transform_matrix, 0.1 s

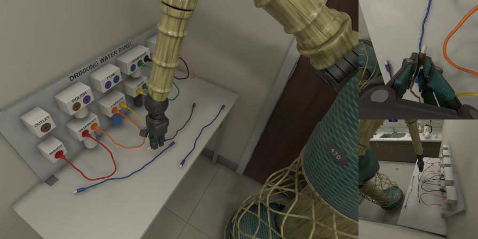R 634 -341 120, 3 -1 -100, 41 -91 2, 13. Base. Camera 683 231 867, -17 -67 -72, -98 20 4
matrix: 0.913 0.406 0.029 0.634 0.406 -0.914 -0.006 -0.341 0.024 0.017 -1.000 0.120; gripper: 0.013
base: 0.000 0.000 0.000

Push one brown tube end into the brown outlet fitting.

matrix: 0.978 0.207 0.027 0.675 0.207 -0.978 -0.003 -0.310 0.026 0.008 -1.000 0.158; gripper: 0.000
